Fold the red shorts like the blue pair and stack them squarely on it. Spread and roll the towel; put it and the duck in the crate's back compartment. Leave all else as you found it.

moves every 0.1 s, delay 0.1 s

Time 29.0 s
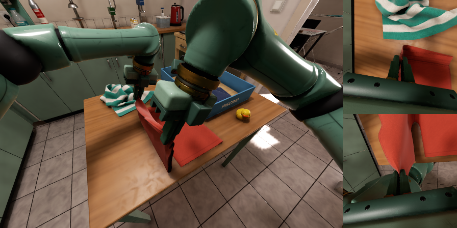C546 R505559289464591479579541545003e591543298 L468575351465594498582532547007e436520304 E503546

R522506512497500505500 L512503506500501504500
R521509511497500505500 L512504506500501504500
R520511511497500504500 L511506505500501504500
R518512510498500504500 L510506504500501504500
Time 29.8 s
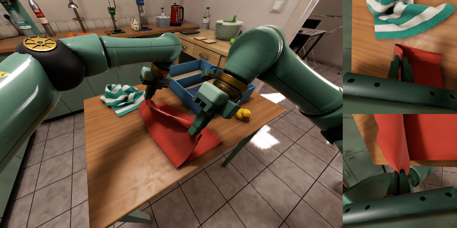C546 R522568298453584473573554542003e609554288 L477580356453588498579542545007e454526306 E503546

R515513508497500504500 L508506504500501503500
R514512508497500504500 L508506504500501503500
R514512508498500504500 L508506504500501504500
R514512508498500504500 L508507503500501504500
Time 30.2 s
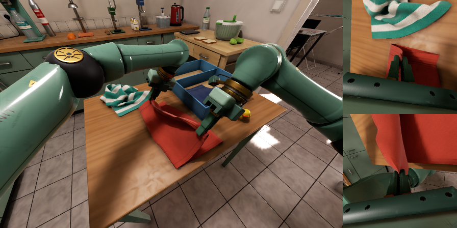C546 R528573302448580470569560539003e614558283 L481582358449586498577547544007e463530305 E503546

R515512507498500504500 L508507503500501503500
R514512507 L507506503501501502500
R513512507 L507506503
R512513507 L507506503501501501500
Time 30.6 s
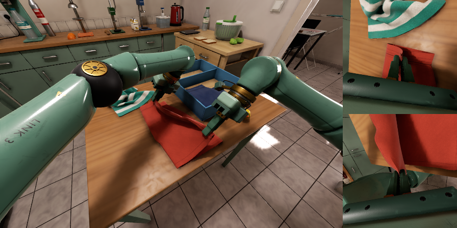C546 R534579305444577468566564538003e618560279 L484585360445584499575550543007e470535304 E503546

R512513507 L507507503501501501500
R511514506 L507507503
R510514505 L505507502501501501500
R508513504 L505507502
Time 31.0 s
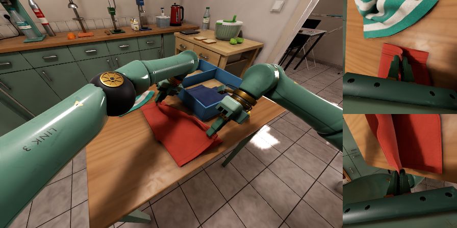C546 R539585308444577468567564538003e620561277 L487588361445583500575550543007e477539301 E503546

R507513503 L504507502
R506513503 L503507501502500500500
R505511502 L502506500e510509495
R502506501 Le511508493
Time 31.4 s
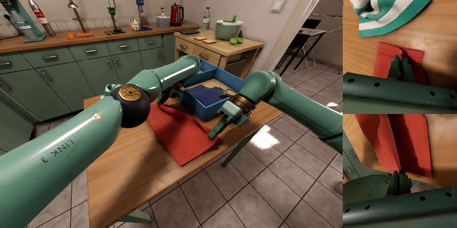C546 R542591310445577468567564538003e621562275 L488591362444583502575550543007e483544298 E503546

hold
L500499500
hold
hold
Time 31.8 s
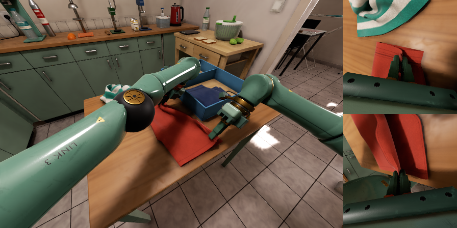C546 R543592310445577468567564538003e621563275 L488592362444583502575550543007e485545297 E503546

R500500499
R501501500 L500500499
R502505501 L500502500e496500503
R503507501 L501504500500501501500e495501502
R503508501 L501504500e497502501
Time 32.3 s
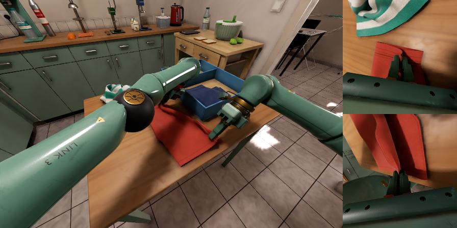C546 R543593311445577468567564538003e621563275 L488593362444583503575550543007e484545298 E503546

R501504500500500500510 L500502499501500500503e494499503
R498500499500500500507 L498499498e484494508
R496496498500500500506 L496496498500500500510e479491510
R496496497 L495496498e480492509
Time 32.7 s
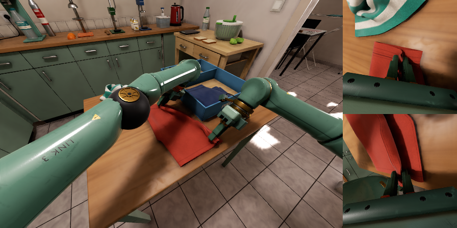C546 R543595311445577468567564538010e621564275 L488594362443582503575550543020e479543301 E503546

R496495497500500500512 L496497498500500500510e484493507
R496495497 L495495497e485493506
R497496497 L496496497e490495503
L498498498e494498502
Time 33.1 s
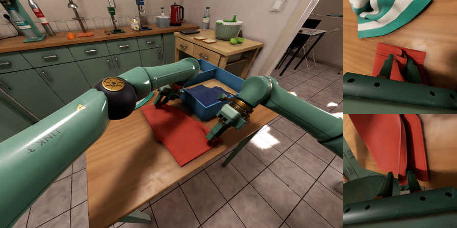C546 R542593310445577468567564538030e621563275 L486592361443582503575550543030e473540303 E503546

R503499501 L503499501501500497500e496497501
R510499505501500499500 L508498504504500494500e493495502
R515498508502500498500 L512496506506500491500e490492503
R517498509502500497500 L514497506507500490500
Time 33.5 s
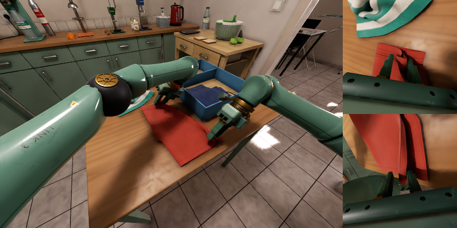C546 R544592311445578469567563539030e622562275 L488592362448585506578544545030e470538304 E503546

R517497509502500497500 L514497507507501490500
R517497509501500497500 L513497507507501490500
R516498509501500497500 L514497507507500489500
R516498510502500497500 L514496507507500489500
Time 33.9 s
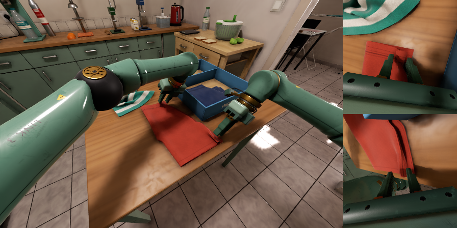C546 R551591315448580470570560540030e623558275 L494591365461590516583528548030e465535305 E503546

R514493508503500496500 L512492505506500491500
R512484506504500493500 L508484502505500492500
R509477504505500490500 L506478500504500492500
R508475504506500489500 L505476500504500493500
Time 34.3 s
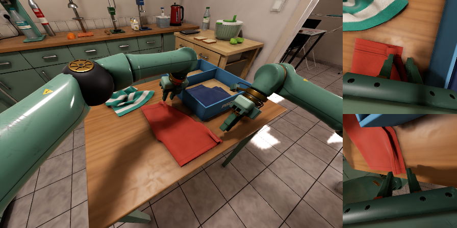C546 R557587319455585474574552542030e624552275 L498586367472593524586513550030e460531306 E503546

R508475504506500489500 L506476500504500493500
R509475504506500490500 L506477499503500493500
R506480503505500492500 L504481499503500494500
R503490501 L502491499
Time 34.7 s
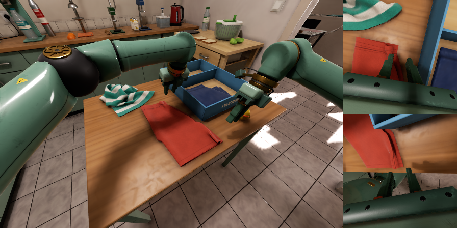C546 R561577320468593482581537546030e623544277 L501577367482594529587501550030e455526306 E503546

hold
hold
L500499499
R499499499
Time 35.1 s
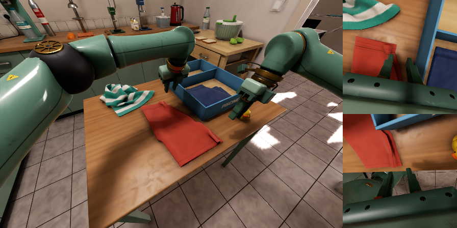C546 R561575321470594483582535546030e623543277 L501576367483594530587500550030e455526306 E503546

hold
R499499499
hold
R499499499
R499499499
hold
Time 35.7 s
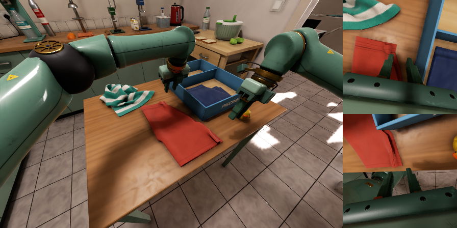C546 R561575321470594483582535546030e623543277 L501575367483594530587500550030e455526306 E503546

R499499500500501499500 L499499498499501500500
R493499501500507497500 L496499490498507501500
R486499503499514495503 L494499482496514502503
R483499503499518494500 L492498478495518502500
R483498503498518494504 L492498477494519502500
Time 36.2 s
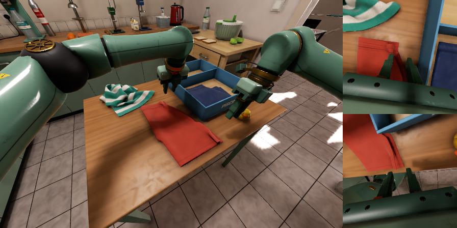C546 R557575322473595486589531535033e620543280 L500575362485595528593503538033e448525306 E503546

R483498504498518494500 L492499477494519502500
R483499504499518494500 L492499477494518502503
R483499503499518494500 L492499477495518502500
R484498503499518494503 L492499476494518502500
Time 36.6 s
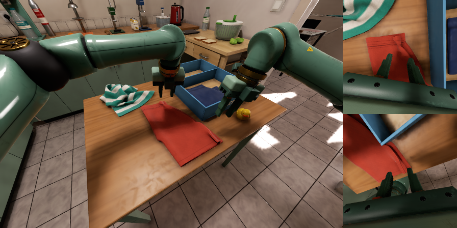C546 R550575323478597490597523509034e615543285 L497575353490597524599508511036e439525306 E503546

R484498504499518494500 L492499476494518502500
R483499504499518495500 L491499476494518503500
R483499503498518495500 L491499476494518503500
R484498503498518494503 L492499477494519502504
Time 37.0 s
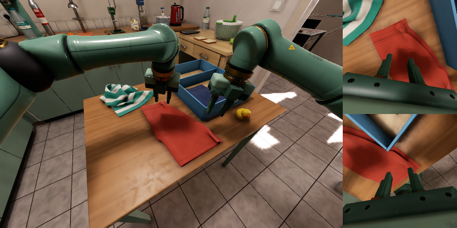C546 R543574325484598493597515482037e608542290 L494575343492598518598511484036e432525305 E503546

R484498503499518494500 L492499477494519502500
R484500504499518494500e480501510 L492500477494518502503
R487505506500518495500 L495504480495517501500
R489511508500517496504 L498510483496517500500
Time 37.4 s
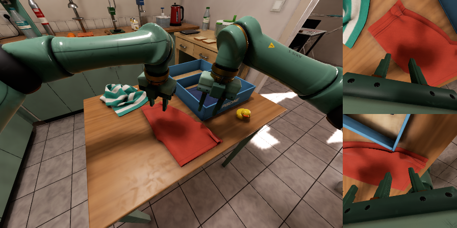C546 R536575327491599495590506457040e600542295 L491576334494599512590511458042e426527304 E503546

R491514510501516497500 L500513485496517500500
R492514511501516498500 L500512486496516499504
R492513510501517498500 L500512485496516499500
R491513510501517497504 L499512485496516499500
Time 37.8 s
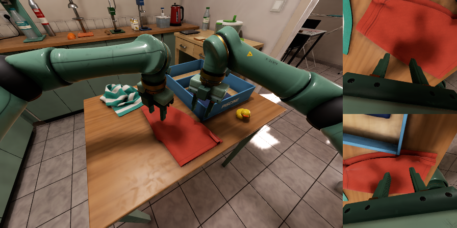C546 R533581332494600497577503436044e594546297 L490581328497600508577507437046e423533304 E503546

R491514510501516497500e488501505 L499512485496517499500
R491514510501516497500e489499504 L500512485496517499504
R492513510501516497500e487502504 L500512485496516499500
R493512509501515498500e488506503 L500511486497515499500
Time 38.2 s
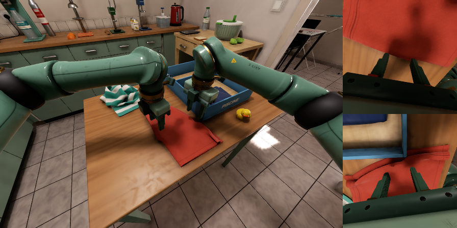C546 R529586336498600499559500420048e589547298 L491587321500600503559502419050e421539304 E503546

R495508505501510499500 L499508491498510500500
hold
L500499499
R500499499500500500500
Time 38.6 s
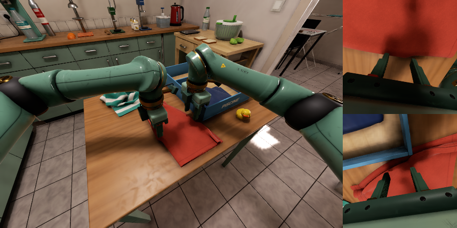C546 R527589338500600500549500413048e587548299 L490589318500600500549500413050e421541304 E503546

R500499500
hold
R500500499 L500500499
R499504499 L501504500
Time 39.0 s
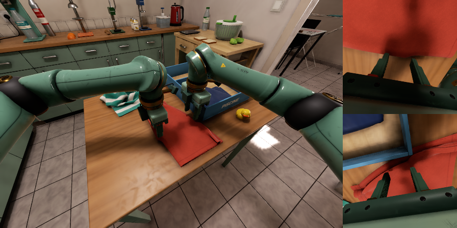C546 R527589338500600500549500413048e587548299 L490589318500600500550500413050e421541304 E503546

R498509498 L502509502
R498512498 L502511503
R499513498 L502511502
R499513498 L502511502
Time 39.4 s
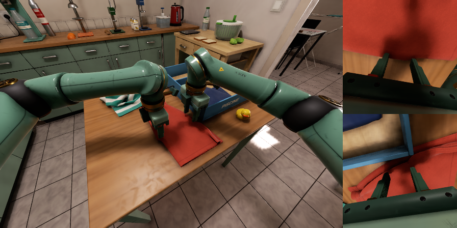C546 R527593337500600500549500413048e587551299 L491593319500600500550500413050e422544304 E503546

R499512498 L502511502
R499509499e500500500 L502508501
R499505499e501496500 L501505500
R500503499 L500504499
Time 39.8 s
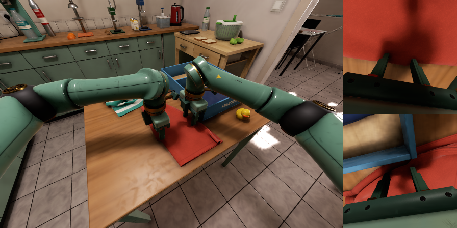C546 R526598337500600500550500413048e587552298 L492597320500600500550500413050e423547304 E503546

R500504499 L500504499
R500504500 L500504499
R500503500 L500503499
L500502499
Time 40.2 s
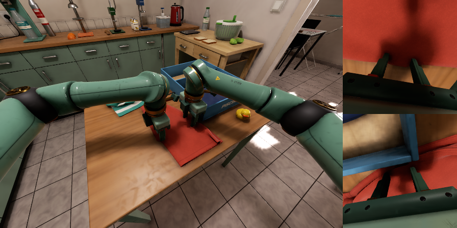C546 R526600337500600500549500413048e587553298 L492599320500600500550500413050e423548304 E503546

hold
R500502500500500500503
hold
hold
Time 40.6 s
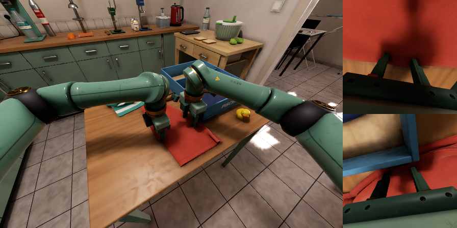C546 R526600337500600500549500413051e587553298 L492599321500600500550501413050e423548304 E503546

R500501499500500500497
hold
hold
hold
R500502500500500500496 L499502499499500499493
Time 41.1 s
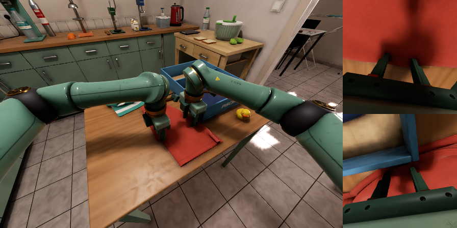C546 R526600337500600500550500413048e587553298 L492599321500600500550501413050e423548304 E503546

hold
hold
hold
R500501500500500500493 L500502500500500500494
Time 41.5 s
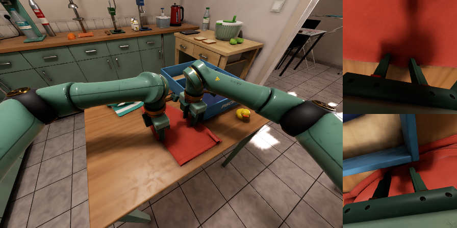C546 R526600337500600500549500413044e587553298 L492599321500600500549500413044e422548304 E503546

hold
hold
hold
R500502500500500500493 L500501499500500500493
hold
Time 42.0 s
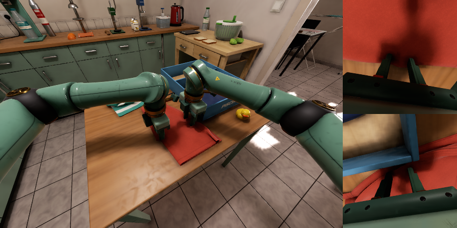C546 R526600337500600500549500413030e587553299 L492599321500600500549500413031e422548304 E503546

hold
hold
R500501500500500500494 L500501500499500500494
hold
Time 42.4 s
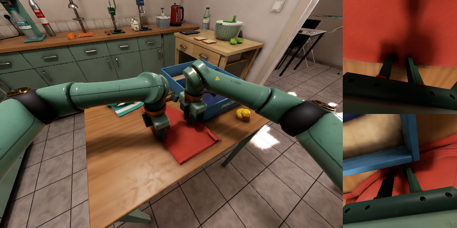C546 R526600337500600500549500413025e587553299 L492599321500600500549500413026e422548304 E503546

hold
L500501499500500500497
R500502499500500500493 L500501499500500500493
hold
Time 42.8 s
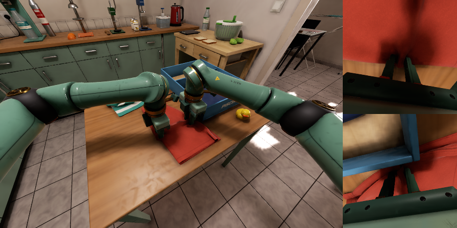C546 R526600337500600500549500413019e587553298 L492599320500600500549500413019e422548304 E503546

hold
hold
R501502500500500499493 L500501500500500500493
hold
hold
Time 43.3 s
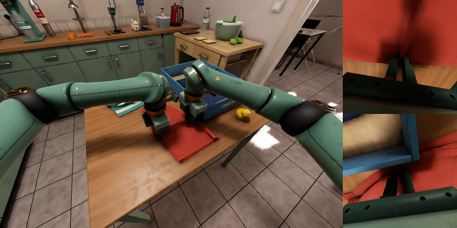C546 R526600337500600500550500413014e587553299 L492599321500600500549500413013e422548304 E503546

R501502500500500500500
R500502500500500500494 L500501499500500500495
hold
hold
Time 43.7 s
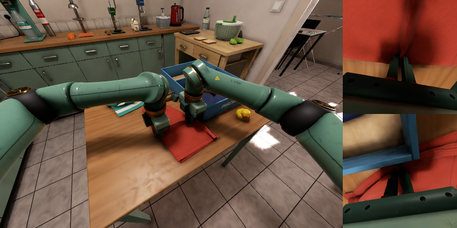C546 R526600337500600500550500413011e586553299 L492599321500600500549500413010e422548304 E503546

hold
R501502499500500500495 L500502500500500500495
L501502500500500500495
R502504500500500499495
L500502499499500500500
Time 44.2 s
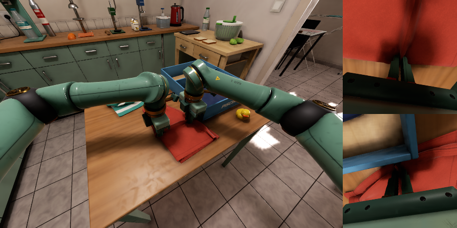C546 R526600337499600500550500413008e587553299 L492599321500600501550501413006e423548304 E503546

hold
hold
R500495499500500500500 L499495499500500500500
R498487499 L497487498
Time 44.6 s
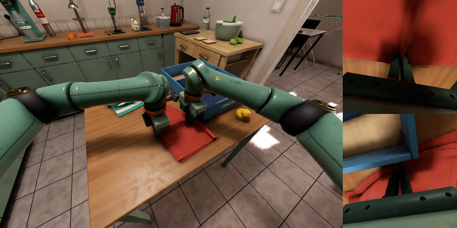C546 R526599337500600500550500413007e587552299 L492599321500600500550500413006e422547304 E503546

R497481498501500501500 L496481497501500501500
R497480497 L496480497e498487500
R497480497501500500500 L496480497501500501500e499488500
R497480498501500500500 L496480498
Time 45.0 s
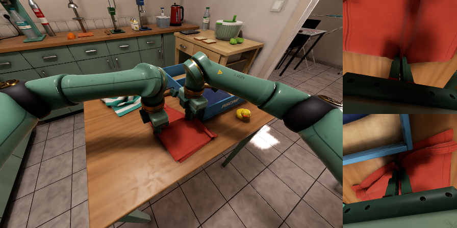C546 R525592336499600501550502413007e586548299 L490591320500600502550502413004e421542304 E503546

R496479498 L496480498501500501490
R497480497501500501500 L497480497
R498479498502500501500 L498479498502500502500
R499477499503500501500 L498477499503500502500
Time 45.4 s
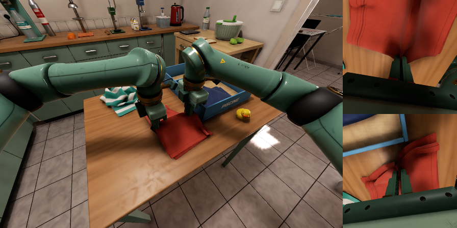C546 R523584335498600503549503413007e586543299 L489583319499600503550503413003e420535303 E503546

R499476499503500501500 L498476499503500502500
R499476498503500502500 L498477499503500502500
R499476499503500502500 L499477499503500502500
R500476499503500502500 L499476499503500502500
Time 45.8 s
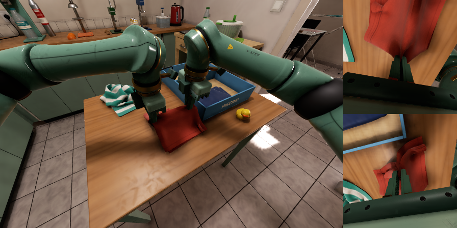C546 R523574335496600507549508413007e587537299 L488573319496600508550509414003e421526302 E503546

R499476499503499501500 L499476498503500502500
R499476499503499501500 L499476498503500502500e503484497
R499476499503500501500 L498476499503500502500
R500476499504500502500 L498477499502500502500
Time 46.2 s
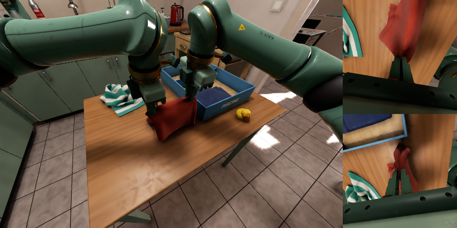C546 R522563335493599511549513414007e588531299 L488563318494599512550514414003e422518301 E503546

R499476499504500502500 L499476499503500502500
R499476499503500502500 L499476499503501502500
R499476499503500501500 L499476499503500502500
R499477499503500501500 L499478499503500502500
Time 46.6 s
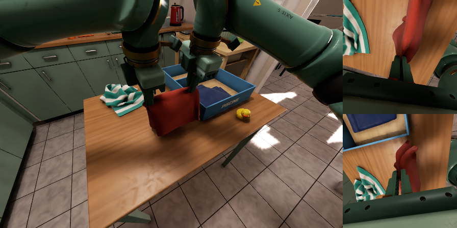C546 R522553335490598516549518415007e588526298 L488553318491598516549518415003e423510298 E503546

R500485499 L499486498
L499494499
hold
hold
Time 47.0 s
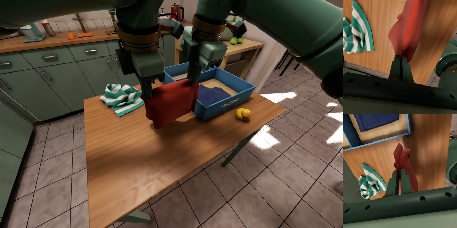C546 R522549334490598518548520415007e588524297 L487548318490598518549521415003e424507297 E503546

hold
hold
hold
hold
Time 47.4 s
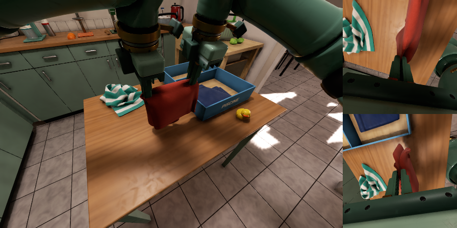C546 R522549334490598518548520415007e588524297 L487548318490598518549520415003e424507297 E503546

hold
hold
hold
hold
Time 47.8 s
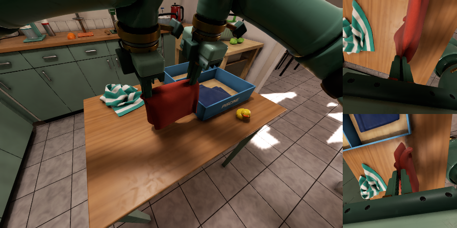C546 R522549334490598518548520415007e588524297 L487548318490598518549520415003e424507297 E503546

hold
hold
hold
hold
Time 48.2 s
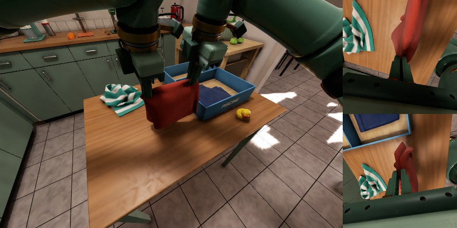C546 R522549334490598518548520415007e588524297 L487548318490598518549520415003e424507297 E503546

hold
hold
hold
hold
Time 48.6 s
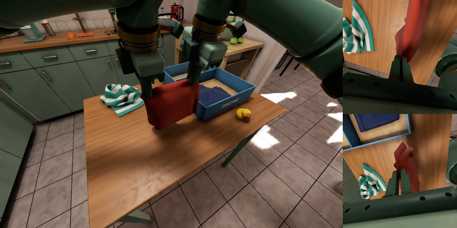C546 R522549334490598518548520415007e588524297 L487548318490598518549520415003e424507297 E503546

hold
hold
hold
hold
